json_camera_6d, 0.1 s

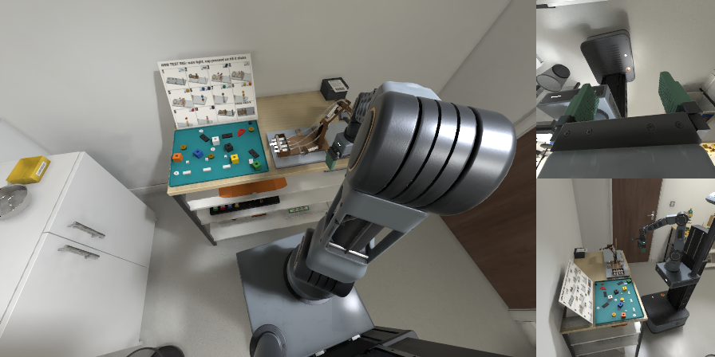R 246 -61 626, 0 57 82, 95 -25 17, 94. Base. Camera 682, 0 -57 -82
{"arm": {"position": [0.246, -0.061, 0.626], "rotation": [-0.299, -0.786, 0.541, 0.954, -0.247, 0.169], "gripper": 0.094}, "base": [0.000, 0.000, 0.000]}

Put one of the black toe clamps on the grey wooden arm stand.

{"arm": {"position": [0.247, -0.060, 0.626], "rotation": [-0.299, -0.787, 0.540, 0.954, -0.246, 0.169], "gripper": 0.094}, "base": [0.005, 0.000, 0.071]}
